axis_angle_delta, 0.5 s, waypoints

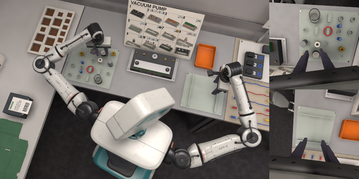R 489 -277 982, 0 0 -100, 98 22 0, 56. L 406 382 940, 0 -1 -100, -41 91 -1, 44. Base. Camera -69 -76 2267, 26 14 -96, 45 -89 -1

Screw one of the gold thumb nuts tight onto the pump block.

right position: 0.0 0.0 0.0
left position: -3.0 13.4 -3.2; rotation: 0.02 0.03 1.00 15.0
base: 0.0 0.0 0.0
